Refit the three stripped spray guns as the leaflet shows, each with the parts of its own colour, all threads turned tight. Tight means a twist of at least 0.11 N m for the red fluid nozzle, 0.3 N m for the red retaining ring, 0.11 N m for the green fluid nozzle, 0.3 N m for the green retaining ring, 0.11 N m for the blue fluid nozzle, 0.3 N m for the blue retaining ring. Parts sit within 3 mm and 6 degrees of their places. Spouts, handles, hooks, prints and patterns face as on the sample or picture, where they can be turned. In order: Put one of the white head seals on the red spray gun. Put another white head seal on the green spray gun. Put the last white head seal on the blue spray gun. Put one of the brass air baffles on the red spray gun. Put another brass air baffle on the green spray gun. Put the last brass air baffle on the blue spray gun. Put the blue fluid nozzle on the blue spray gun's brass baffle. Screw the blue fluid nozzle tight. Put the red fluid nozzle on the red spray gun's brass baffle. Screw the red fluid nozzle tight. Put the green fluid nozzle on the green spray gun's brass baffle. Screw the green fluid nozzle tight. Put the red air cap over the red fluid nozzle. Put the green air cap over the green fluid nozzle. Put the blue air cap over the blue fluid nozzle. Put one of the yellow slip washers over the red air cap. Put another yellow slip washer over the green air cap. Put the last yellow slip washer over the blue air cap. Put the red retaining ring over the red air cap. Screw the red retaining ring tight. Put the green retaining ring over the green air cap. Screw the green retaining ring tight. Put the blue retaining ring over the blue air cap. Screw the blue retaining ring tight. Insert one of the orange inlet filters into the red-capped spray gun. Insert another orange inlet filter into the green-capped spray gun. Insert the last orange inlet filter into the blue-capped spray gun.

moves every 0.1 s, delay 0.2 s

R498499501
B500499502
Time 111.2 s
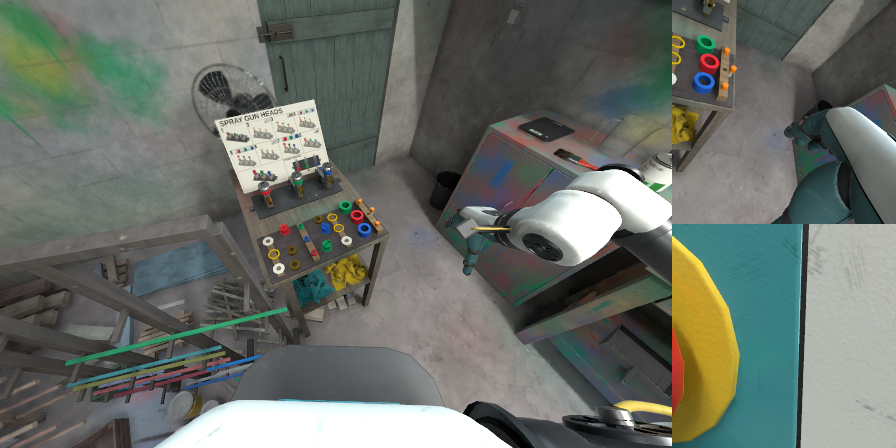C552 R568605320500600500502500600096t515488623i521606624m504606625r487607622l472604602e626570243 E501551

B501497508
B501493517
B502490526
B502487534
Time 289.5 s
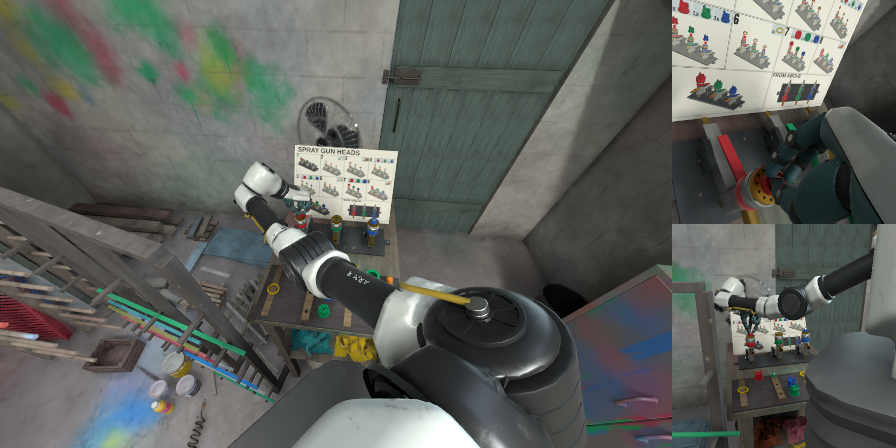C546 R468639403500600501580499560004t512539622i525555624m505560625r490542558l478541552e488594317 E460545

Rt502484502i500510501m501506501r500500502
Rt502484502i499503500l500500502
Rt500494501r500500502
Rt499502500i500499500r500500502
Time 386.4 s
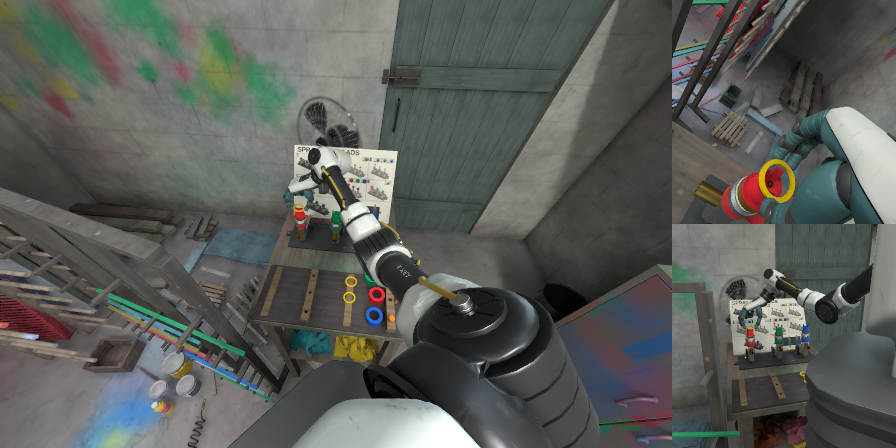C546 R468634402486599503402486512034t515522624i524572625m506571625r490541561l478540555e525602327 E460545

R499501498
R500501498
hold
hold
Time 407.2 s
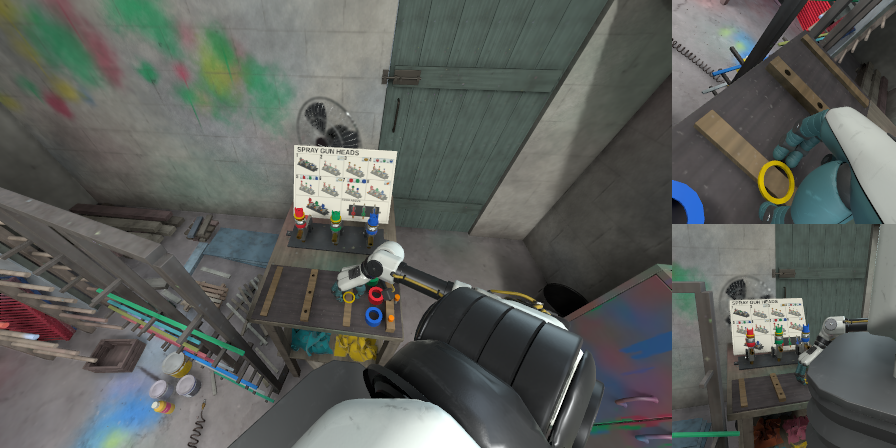C546 R511677341500600500400500494037t515521624i524572626m507573625r490540566l479539560e588608288 E460545

Rt501505499i500496499m500499499r500500498l500500499
Rr500500497l501500497
Rt501507499i499496499m500497499r500500497
Ri499496499r500500497l501501497
hold
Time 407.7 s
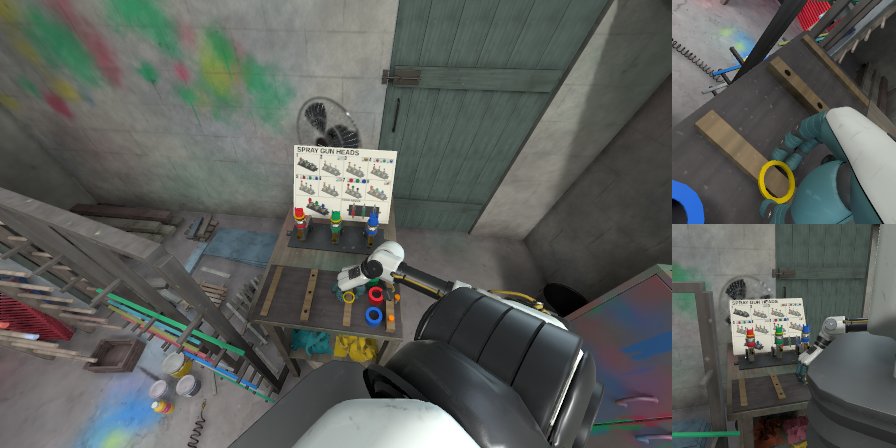C546 R511677341500600500400500494035t515521624i524571626m507572625r490540564l479539558e588608288 E460545

Rt500506499m500498500r500501498l500501498
hold
R499498500
R501494505500500499500
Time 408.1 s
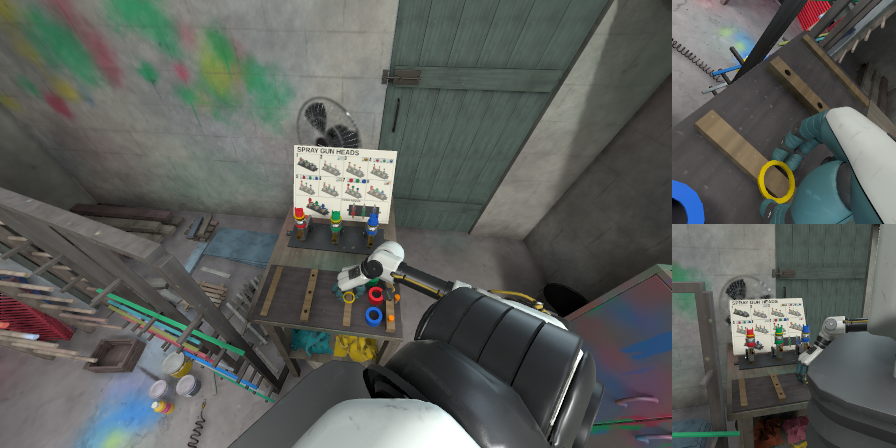C546 R511677341500600500400500494034t515521624i524571626m507571625r490541561l479540555e588608288 E460545

R503489511500500498500
R506481521
R508474529500500498500
R511467537
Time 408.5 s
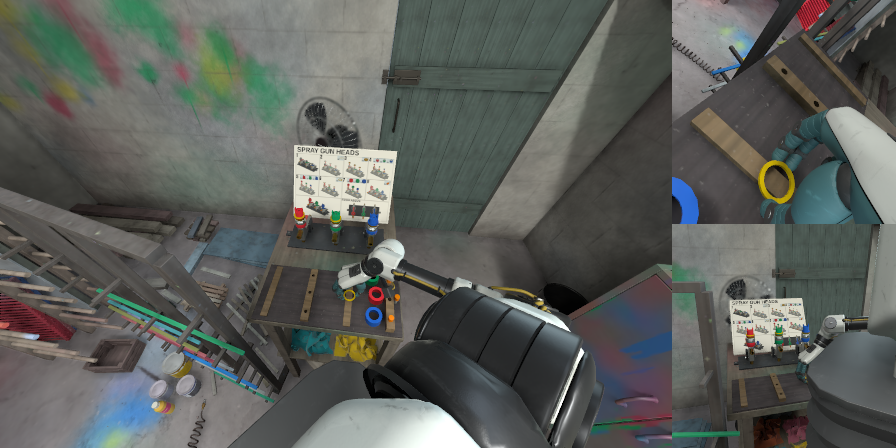C546 R513675343501600500400501494034t515521624i524571626m507571625r490541561l479540555e589604293 E460545

R512462542499500498500
R514459544
R513457543500500498500
R513456542500500497500
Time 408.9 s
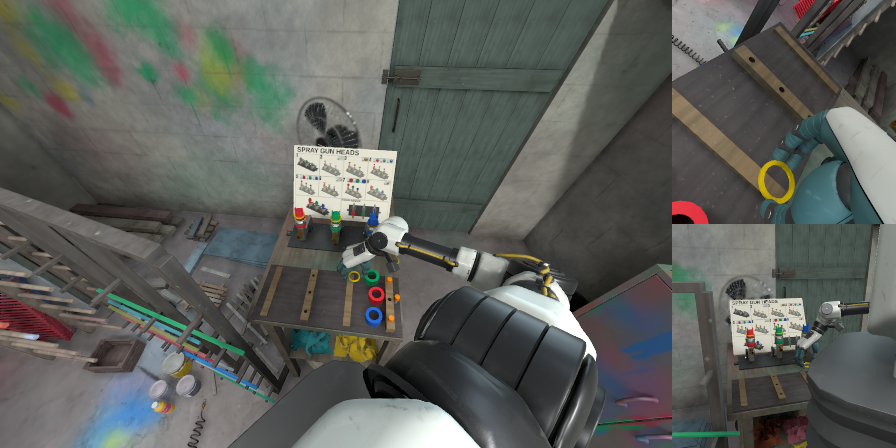C546 R517662358503600500400503494034t515521624i524571626m507571625r490541561l479540555e590590306 E460545

R513454541500500497500
R513452539499500496500
R513452537499500496500
R513452536500500495500
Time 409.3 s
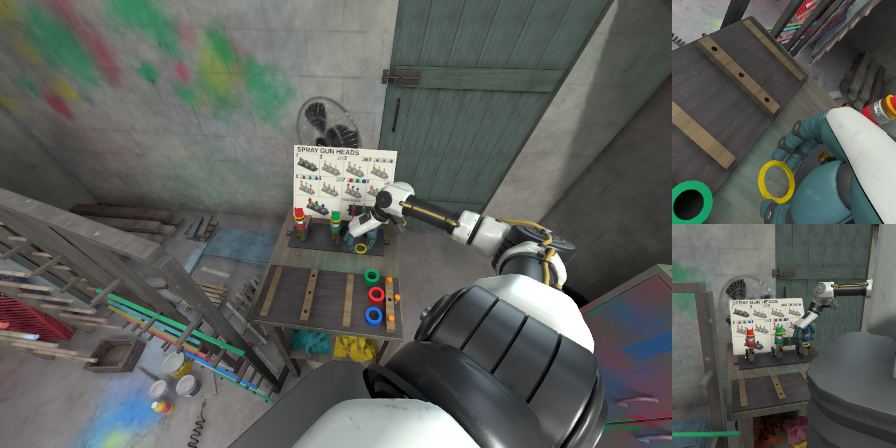C546 R523645375506600499400506494034t515521624i524571626m507571625r490541561l479540555e587583315 E460545

R514455536500500495500
R514469532500500495500
R514488527499500495500
R511507516
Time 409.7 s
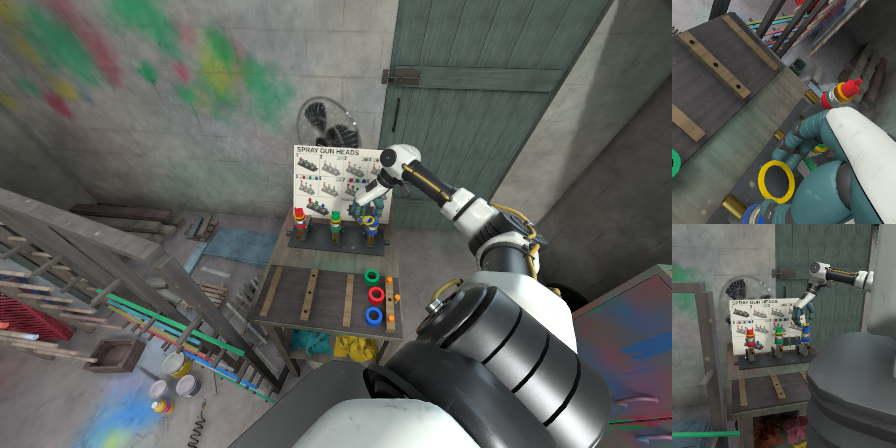C546 R529628389512599499401512494034t515521624i524571626m507571625r490541561l479540555e576586323 E460545

R506517505
R503515499
Rt502506499r500501499
hold
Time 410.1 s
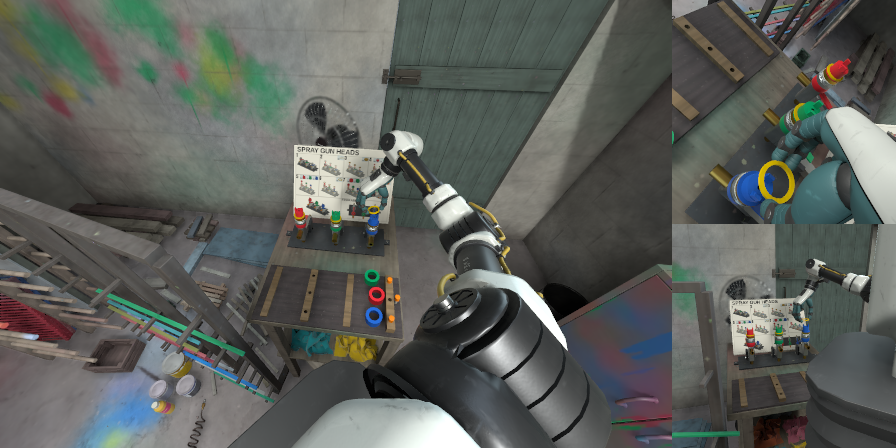C546 R533631395515599498401515494034t515521624i524571626m507571625r490541561l479540555e570590324 E460545

hold
hold
hold
hold
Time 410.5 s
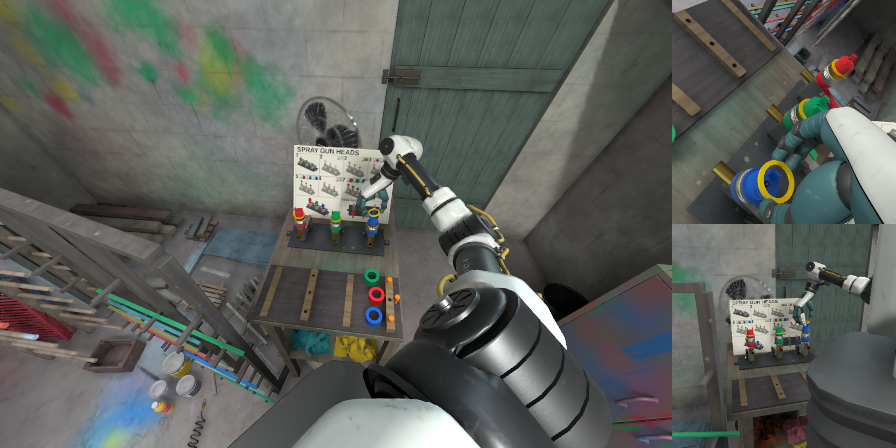C546 R533632395516599498401516494034t516521624i524571626m507571625r490542560l479540554e570590324 E460545

R500498497
hold
hold
hold
Rt499506499
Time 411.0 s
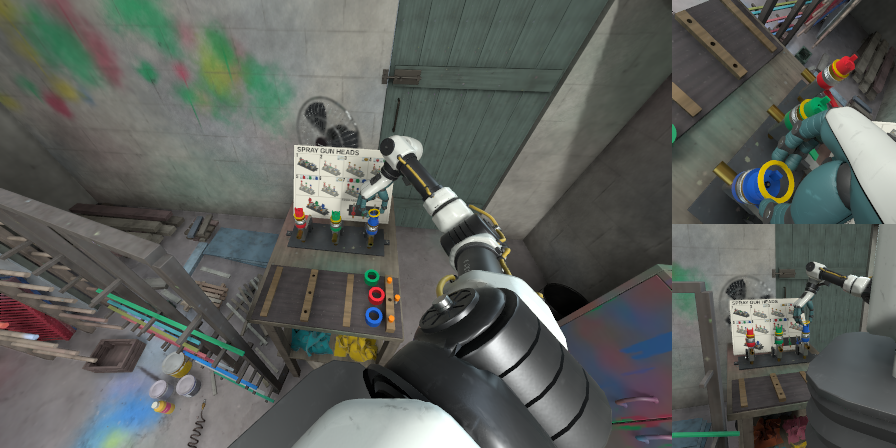C546 R533632394516599498401516494034t516521624i524571626m507571625r490542560l479540554e570590324 E460545

R500500499501500500500
R500501499502500501500
R500502499
R500502498
R500502498
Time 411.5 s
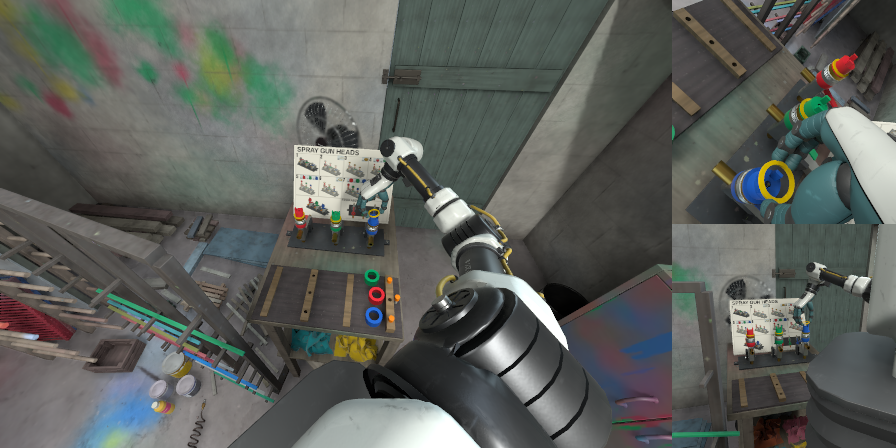C546 R533632395515599499401515494034t515521624i524571626m507571625r490542560l479540554e572590324 E460545

R501500498
hold
R501498499
R500500499
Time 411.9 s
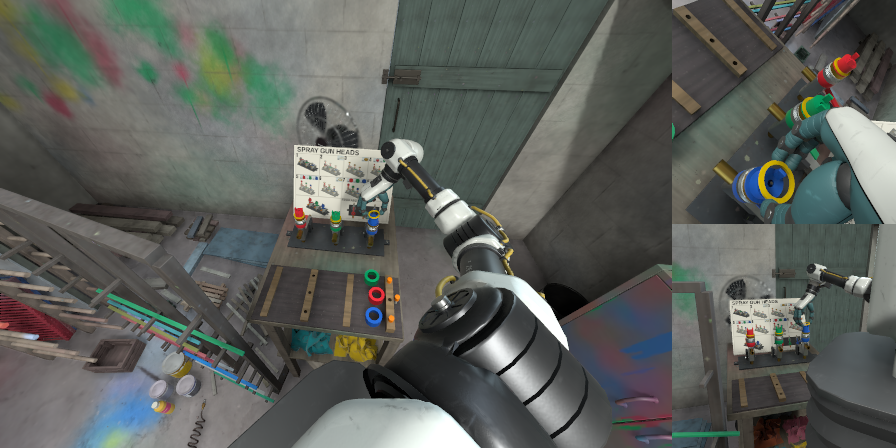C546 R533633394515599500401515494034t515521624i524571626m507571625r490542560l479540554e572590323 E460545

R500502499
hold
R500500498
hold
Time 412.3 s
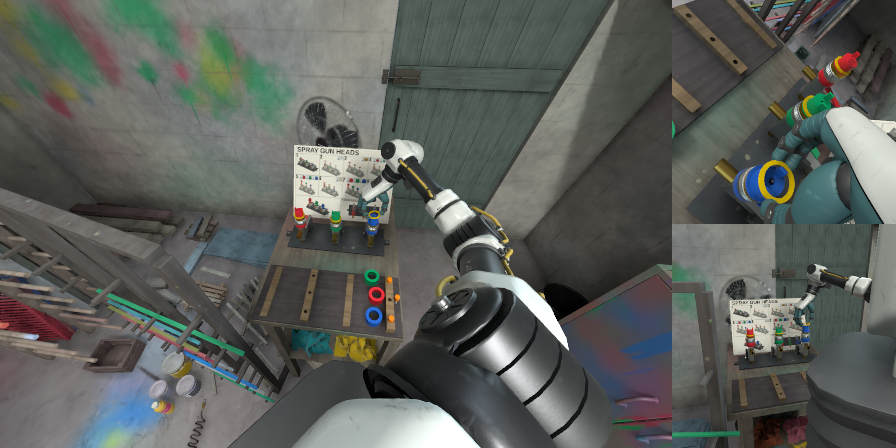C546 R533634395515599500401515494034t515521624i524571626m507571625r490542560l479540554e572590323 E460545

hold
hold
R500498499499500502500
R500499500497501505500t502506499
R501500500494501508500
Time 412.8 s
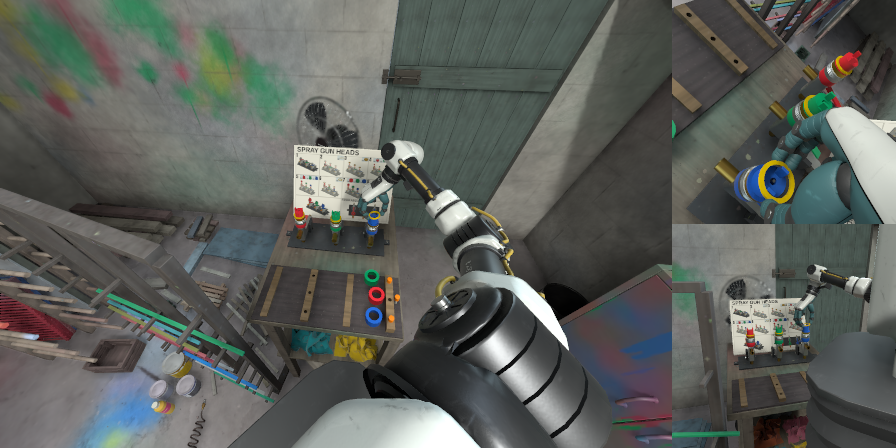C546 R534635394514599499401514494034t515521624i524571626m507571625r490542560l479540554e572590323 E460545

R501501501493501509500
R500501500494500507500
R499502499
R499501498499500501500
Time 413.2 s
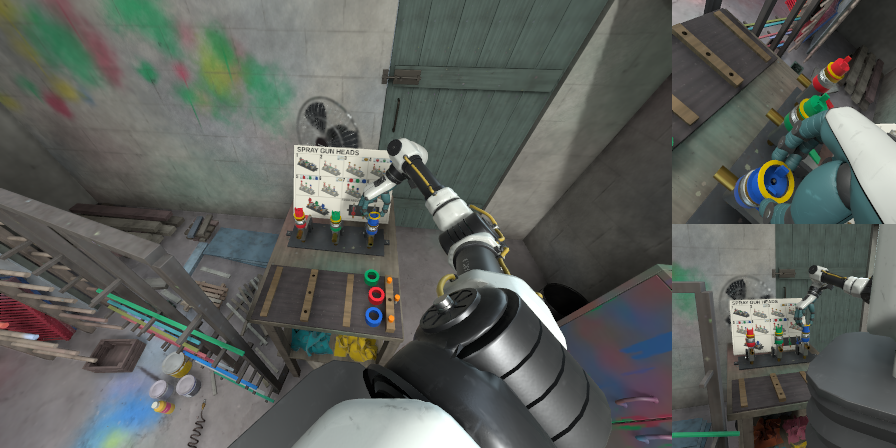C546 R534635395504600491400503494034t516521624i524571626m507571625r490542560l479540554e568589325 E460545

R500501497
hold
R500501497
R500502498502500500500t499506499
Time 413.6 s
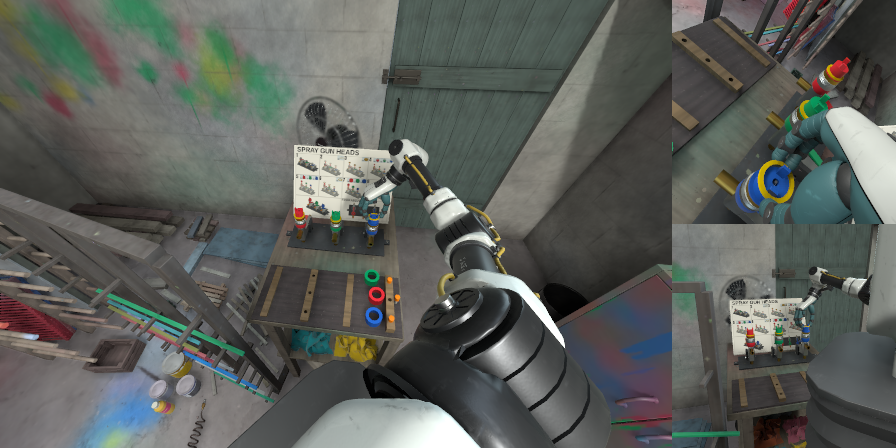C546 R533637395503599490400502494034t516521624i524571626m507571625r490542560l479540554e568590325 E460545

R500504498504500500500
R500505498505500501500
R500505498505500501500
R500505498505500501500
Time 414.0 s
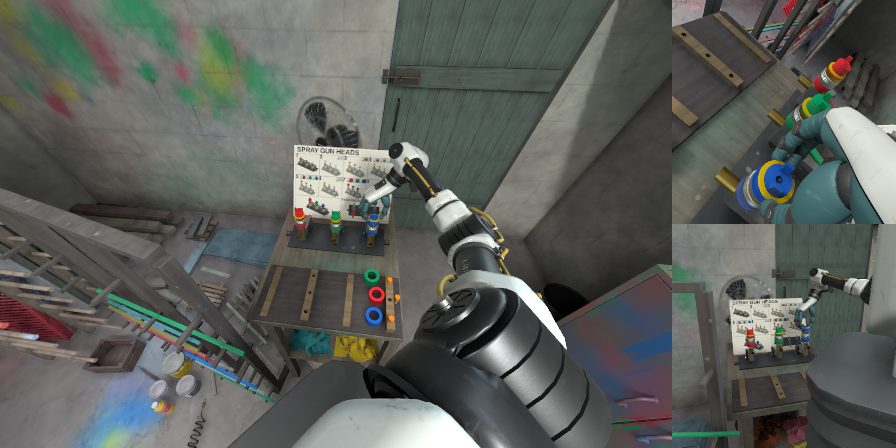C546 R534638395502600494400502494034t514521624i524571626m507571625r490542560l479540554e571590324 E460545

R500503498
R499501498502500501500
R499499498
hold
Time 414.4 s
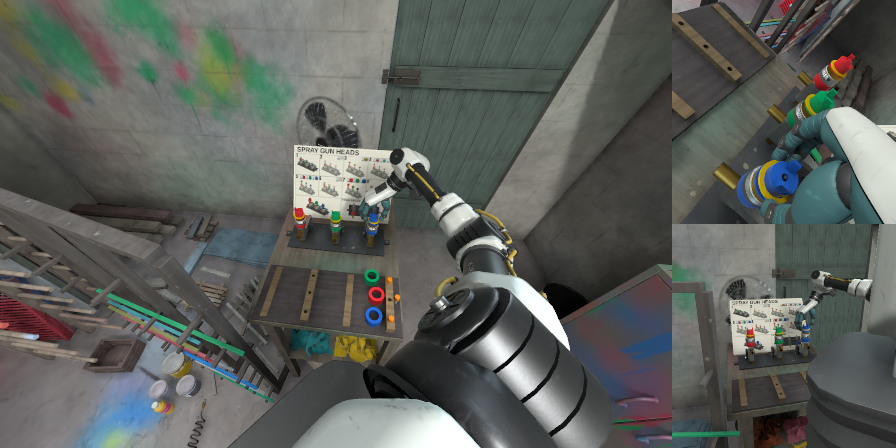C546 R534640395501600498400501494034t514521624i524571626m507571625r490542560l479540554e573590322 E460545

hold
Rt501505500i500497500
Rt500502500i500499500m500499500
Rt500499500i500501500m500501500
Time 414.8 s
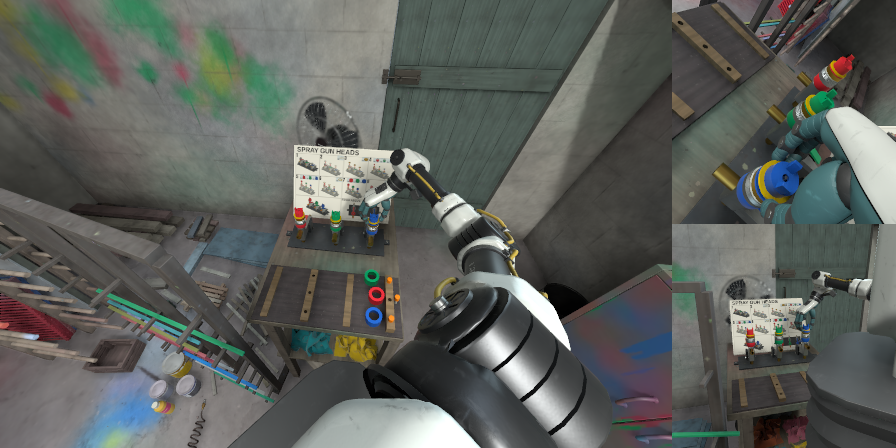C546 R534641395501600499400501494035t514521624i524571626m507571625r490542560l479540554e574590322 E460545

Rt500497500i500503500m500503500
Rt500497500i500504500m500504500
hold
Rt500499500r500500502l500500502
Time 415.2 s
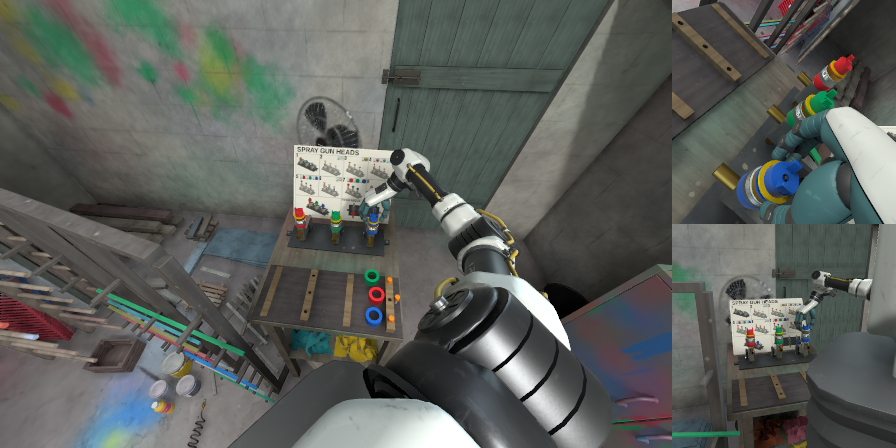C546 R534641395501600499400501494040t514519625i524574626m507574625r490542560l479540554e574590322 E460545

Rr500498503
Rt501500500r500498503
Rr500499503l500500502
hold
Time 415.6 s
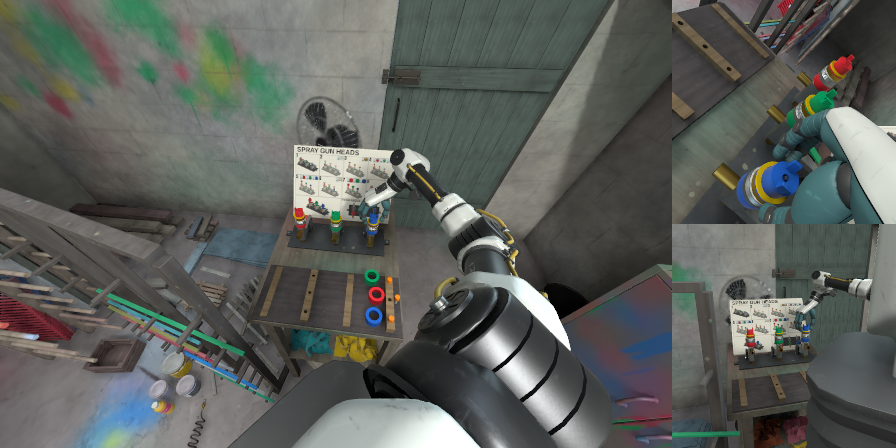C546 R534641395501600499400501494043t515518625i524575626m507575625r490540563l478540556e574590322 E460545

Rr500500502l500500502
hold
Rr500500501
R499493498500498499500t500495500i500505500m500505500l501499501
R499483498500495500500
R499481490500491500500
R499490472501486500500
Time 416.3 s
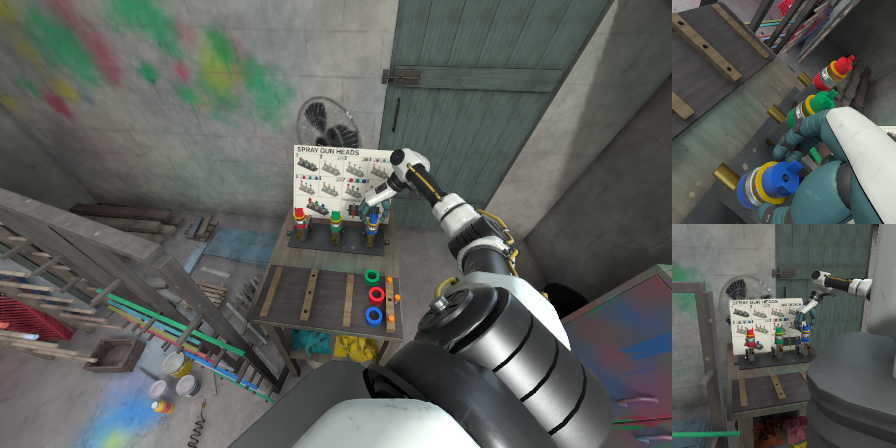C546 R533639394501600499400501493048t515515625i524578626m507578626r490540566l479540559e573589322 E460545

R499505454500483500500
R499518443500482500500
R499527440500481501500
R499532441500480501500
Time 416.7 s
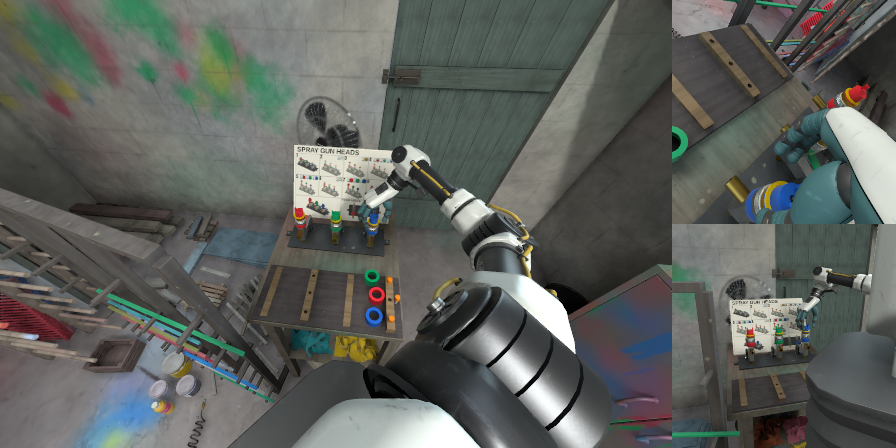C546 R533638383501600499403501474052t515513625i524580626m507580625r490540566l479539559e585581318 E460545

R499535444499479501500
R500537447499477500500
R501538450500475501500
R502538453500474501500
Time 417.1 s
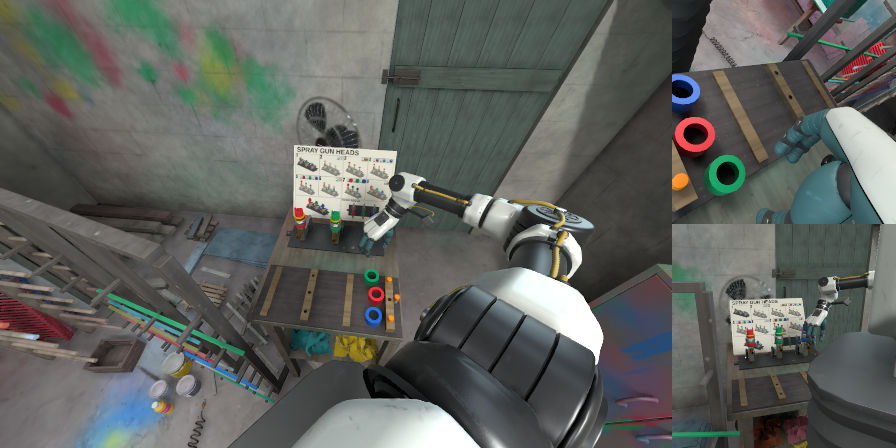C546 R533651362501600500414501449052t515513625i524580626m507580625r490540566l479539559e592576313 E460545

R502534459500477500500
R500526469500482500500
R500517480500489500500
R499508490
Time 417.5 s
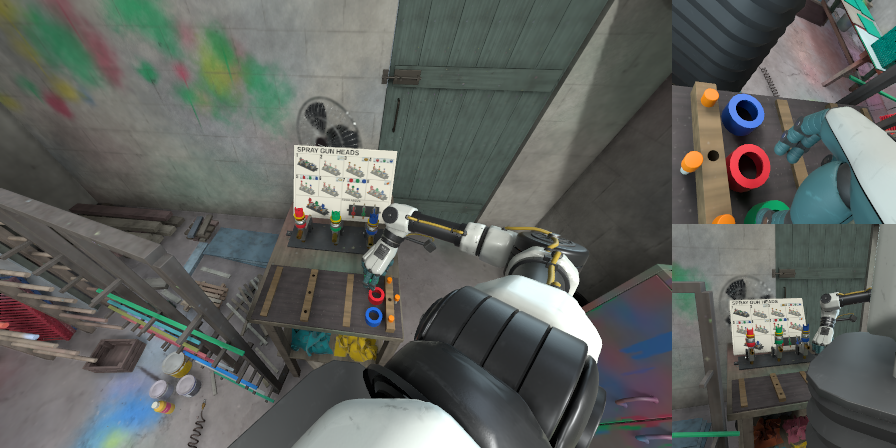C546 R534666344500600500434500425052t515513625i524580626m507580625r490540566l479539559e591589306 E460545

hold
hold
hold
hold
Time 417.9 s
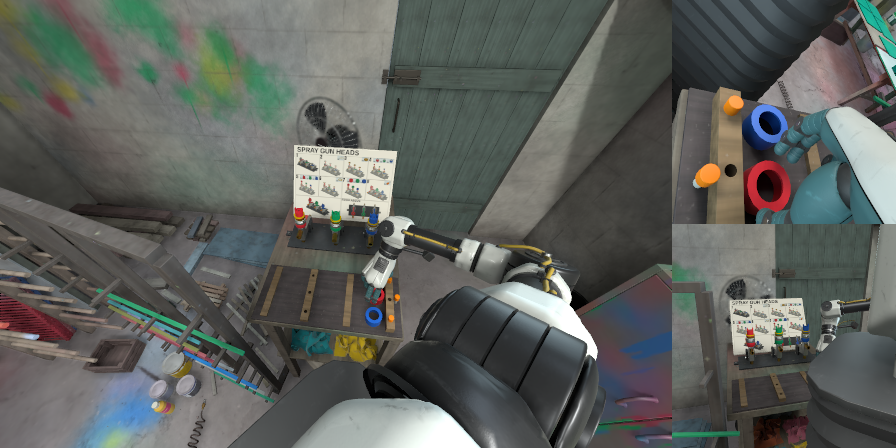C546 R534669341500600500440500420052t515513625i524580626m507580625r490540566l479539559e591592304 E460545

hold
R499499500
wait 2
R499498500
hold
R499499500
R499503500
R499509500
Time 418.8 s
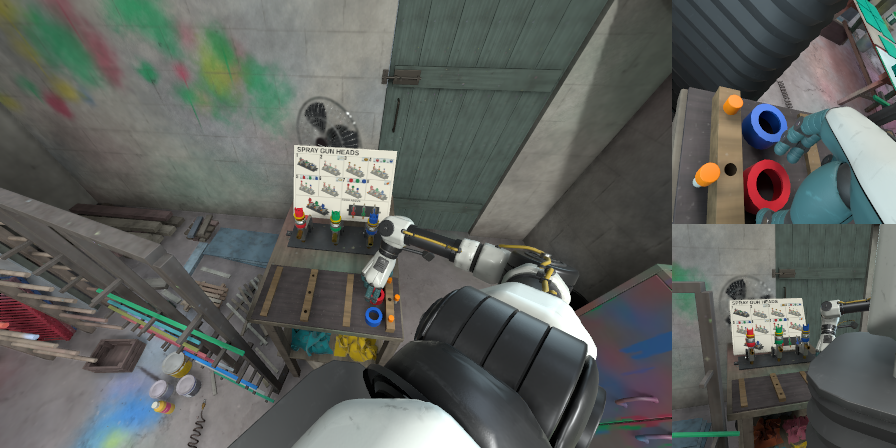C546 R534669341500600500440500420052t515513625i524580626m507580625r490540566l479539559e591592304 E460545

R499512500
R500511500
R500507499500499499500
hold
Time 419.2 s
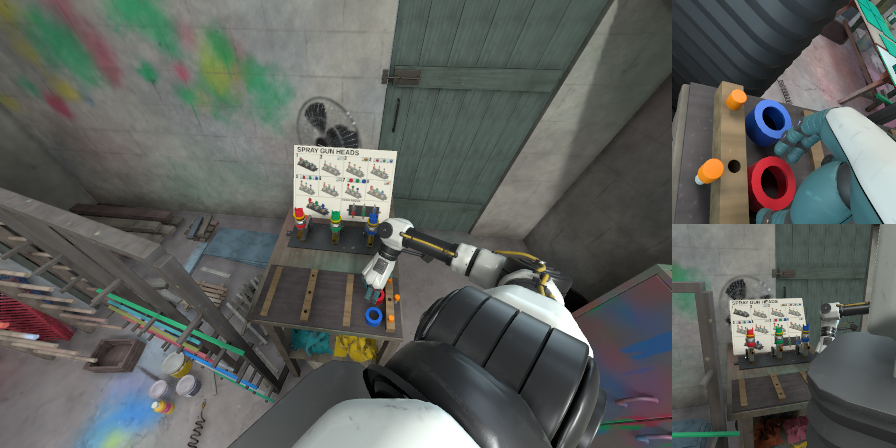C546 R534673341500600500440500420052t515513625i524580626m507580625r490540566l479539559e588598302 E460545

hold
R499498500
hold
Rt500506500i500494500m500495500
hold
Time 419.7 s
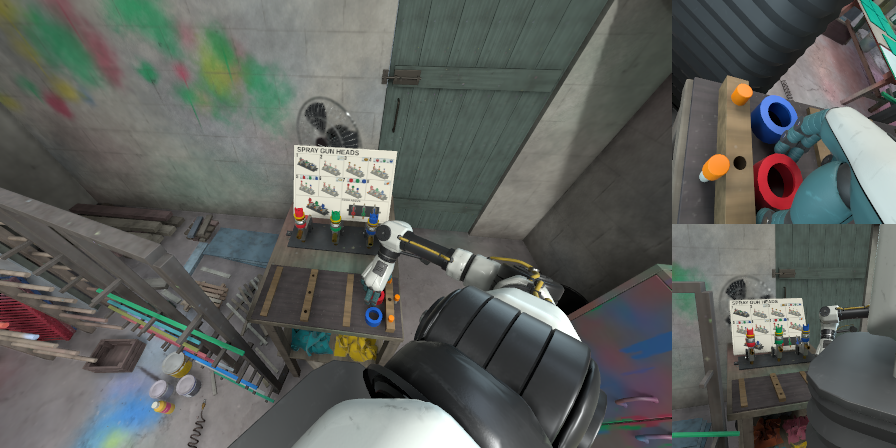C546 R534674341500600500440500420052t515513625i524580626m507580625r490540566l479539559e587599301 E460545

Rt500506500i500494500m500495500
Rt500505499i499498499m500498499
Rt501512498i499495499m499495498r500501498l500500498
Rt501520496i499492498m499492497r500500497
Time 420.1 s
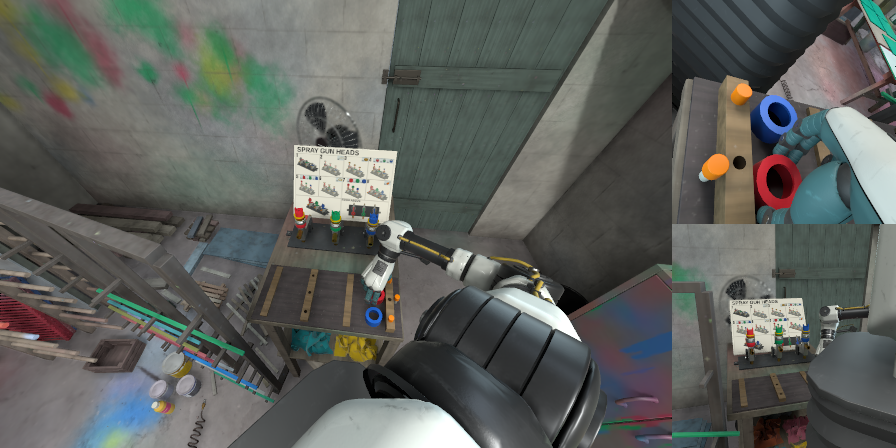C546 R534674341500600500440500420046t515515625i524576626m507577626r490540566l479539559e587599301 E460545

Rt501520496i499490498m500491498r500500497l501500497
Rt501520496m500491498r500500497
Rr500500497l501500498
Rr500500497l500500498
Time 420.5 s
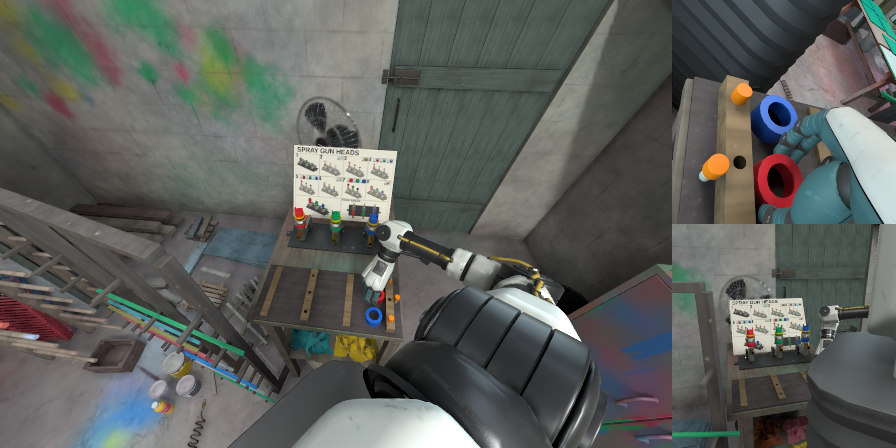C546 R534674341500600500440500420044t515517624i524576625m506577625r490540562l479539556e587599301 E460545

Rr500500497l500500498
R499498499
R498491500500502500500r500501497l500501498
R496482503500505500500
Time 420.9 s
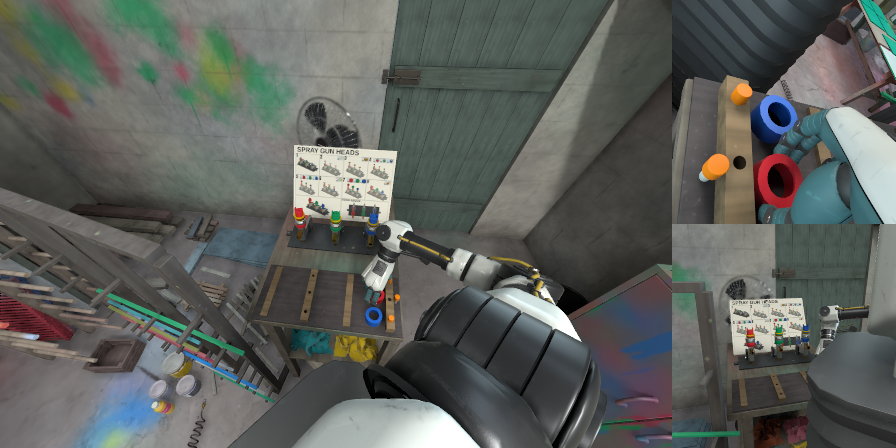C546 R534674341500600500440500420044t515517624i524576625m506577625r491540559l479539554e587599301 E460545

R488473511500508500500
R480468520500510500500r499501499l500501499
R470464529500513500500
R465460534500514500500
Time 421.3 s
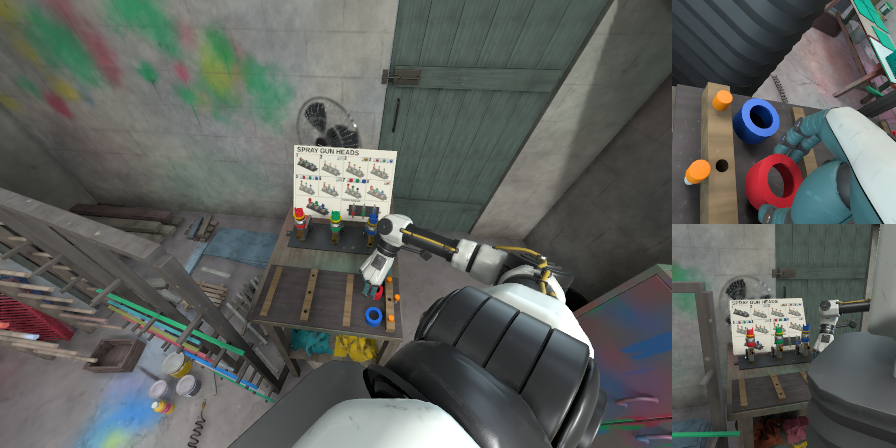C546 R530666345500600500433500426044t515517624i524576625m506577625r490541557l479541552e589593306 E460545

R461458538500515500500r500502499l500501499
R461458539500515500500
R460460539501515500500
R459461539501515500500
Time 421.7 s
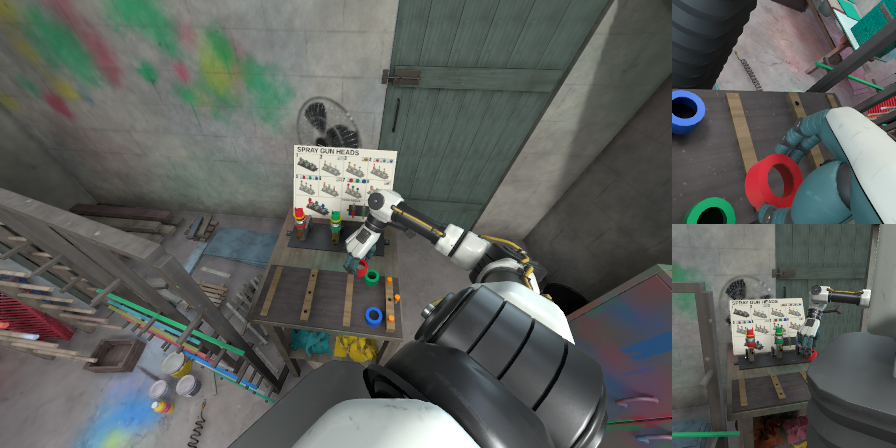C546 R516651359500600500420500440044t515517624i524576625m506577625r490543556l478542551e579598312 E460545

R458463539501515500500
R456465540500515500500
R454469540500516500500
R451472541501516500500
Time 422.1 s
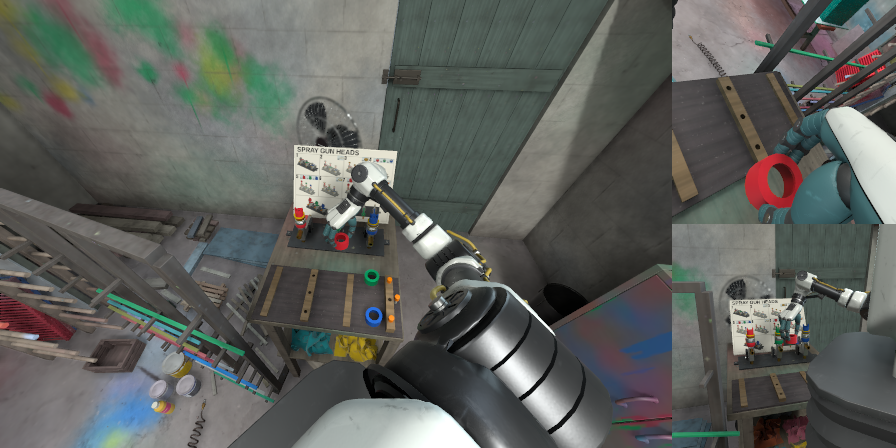C546 R501637375500600500410500457044t515517624i524576625m506577625r490543556l478542551e558604320 E460545

R450475541501516500500
R450478540501516500500
R452482538501516500500
R456486535502515500500
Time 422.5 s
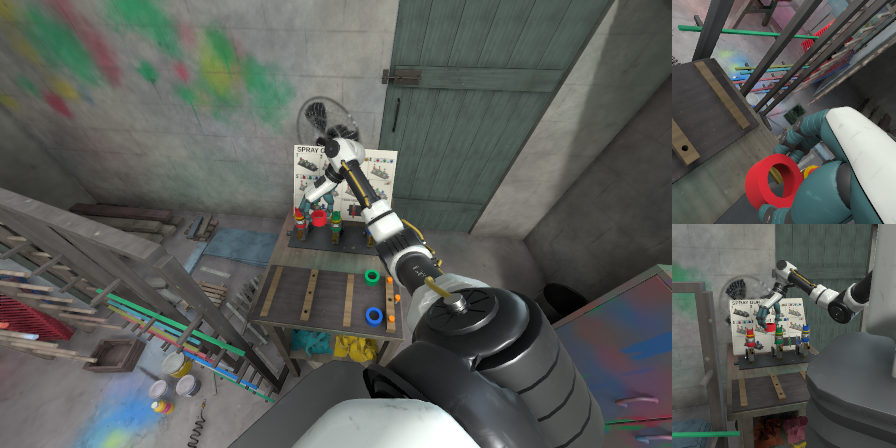C546 R482627391500600499403500478044t515517624i524576625m506577625r490543556l478542551e531600328 E460545

R468496526502511500500
R481506515502507500500
R493509507
R498504502
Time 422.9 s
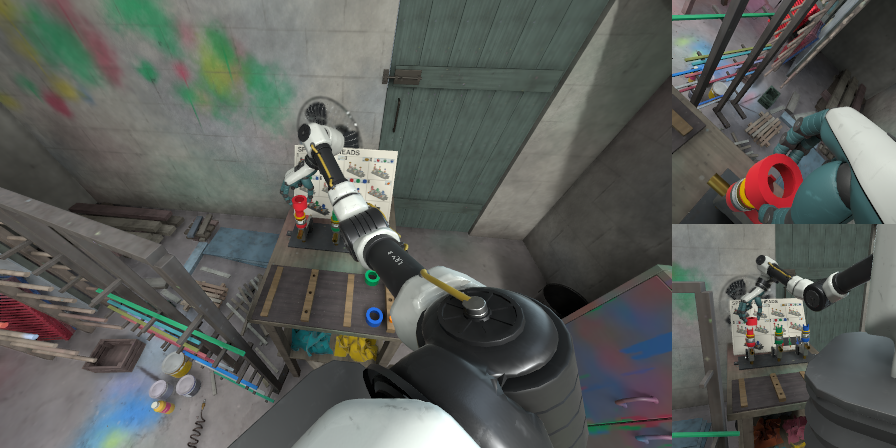C546 R468625402500600499400500493044t515517624i524576625m506577625r490543556l478542551e515591332 E460545

hold
hold
hold
hold
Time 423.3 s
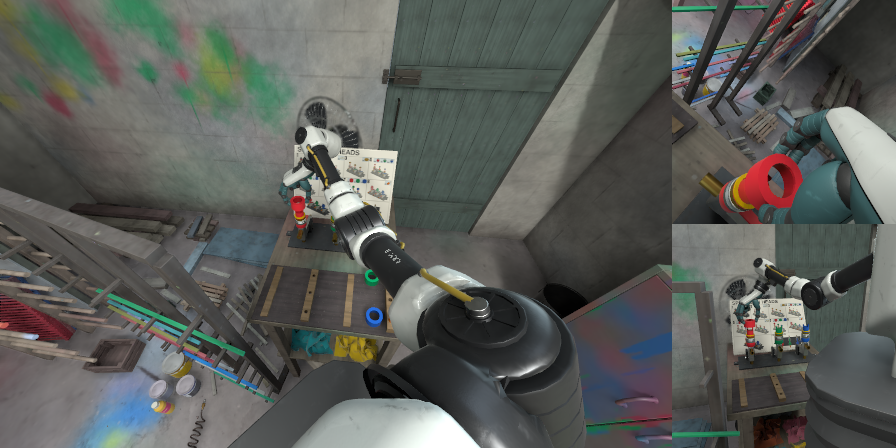C546 R467627403500600500400500494044t515517624i524576625m506577625r490543556l478542551e514590332 E460545

hold
R501498497
hold
hold
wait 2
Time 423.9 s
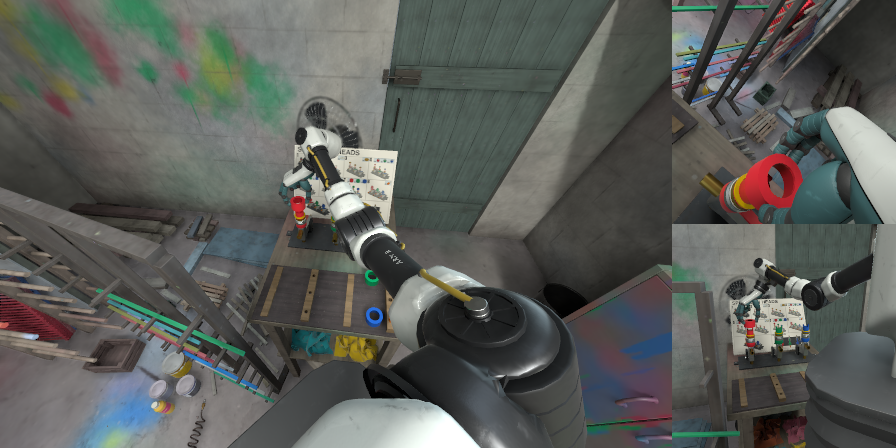C546 R468627402500600500400500494044t515517624i524576625m506577625r490543556l478542551e515591332 E460545

hold
R500498497
R500500497
R500502497
R500504498
R500504498
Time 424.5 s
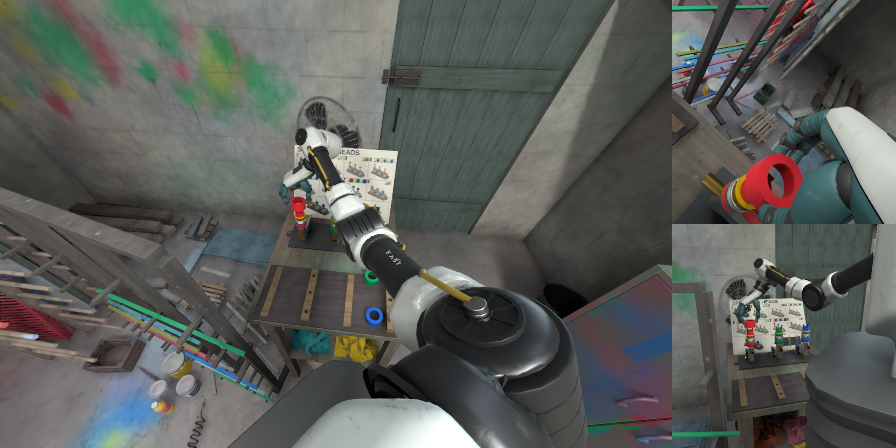C546 R468628402500600500400500494044t515517624i524576625m506577625r490543556l478542551e515592332 E460545

R500505498
R500504498
R500504498
R500504498
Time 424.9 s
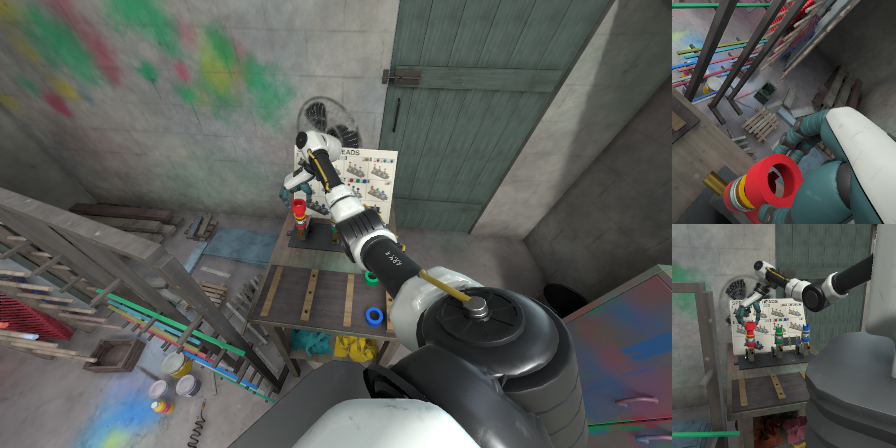C546 R468630402500600500400500494044t515517624i524576625m506577625r490543556l478542551e515592331 E460545

R500504498
R500504498
R500504498
R500505498
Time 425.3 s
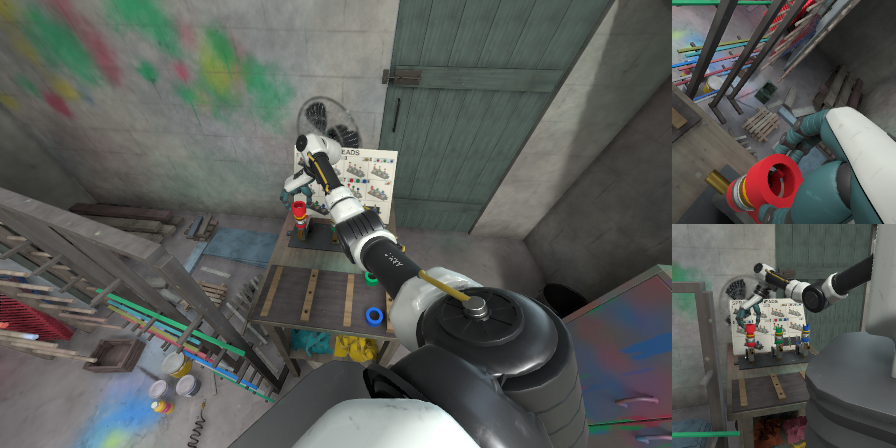C546 R468633402500600500400500494044t515517624i524576625m506577625r490543556l478542551e515593331 E460545

R500505498
R500504498
R500504498
R500504498
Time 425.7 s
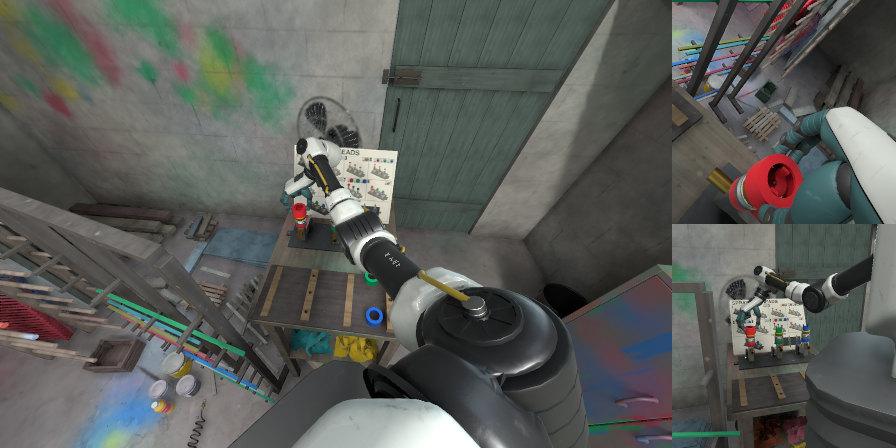C546 R468635402500600500400500494044t515517624i524576625m506577625r490543556l478542551e515593331 E460545

R500504498
R500504498
R500504498
R500505498
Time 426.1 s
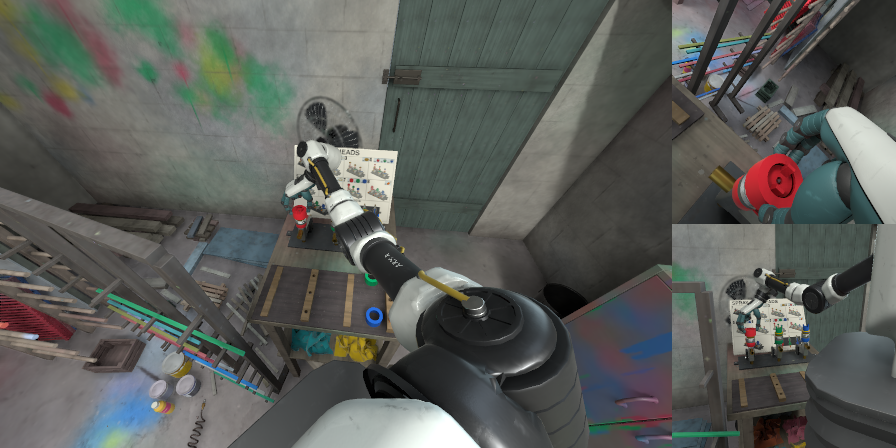C546 R468638402500600500400500494044t515517624i524576625m506577625r490543556l478542551e514593330 E460545

R500504498
R500504498
R500504498
R500503498
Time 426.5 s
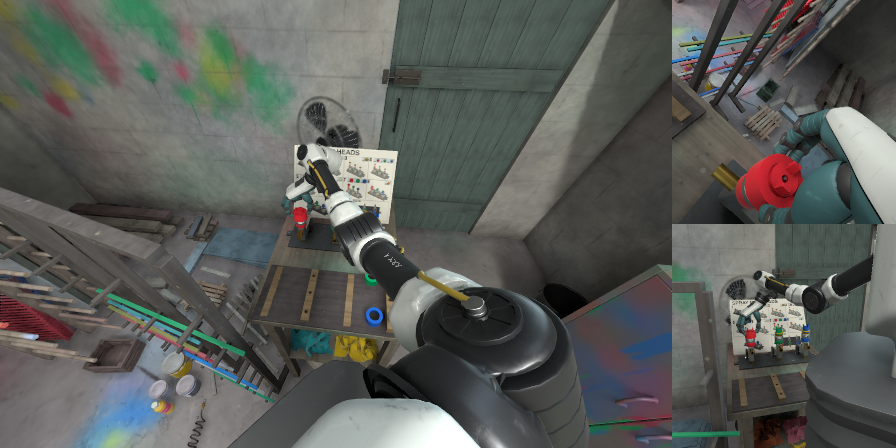C546 R468640402500600500400500494044t515517624i524576625m506577625r490543556l478542551e514593330 E460545

R500501498
hold
R500498498
hold
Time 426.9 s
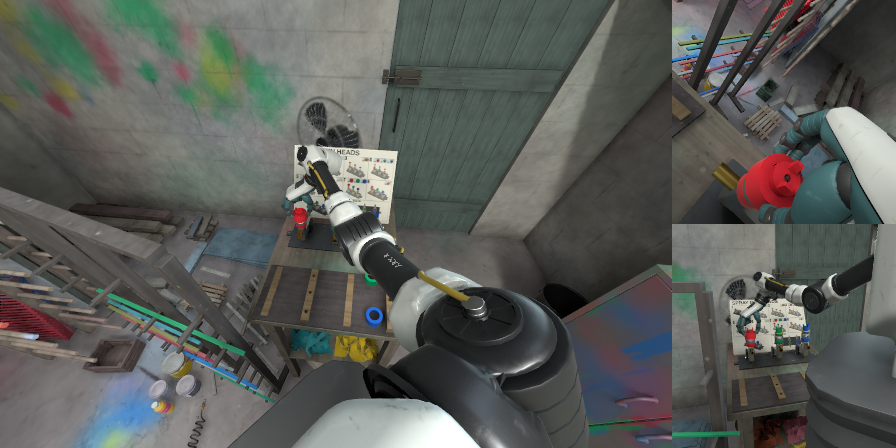C546 R468641402500600500400500494044t515517624i524576625m506577625r490543556l478542551e514593331 E460545

hold
hold
hold
hold
R500499498500513500500
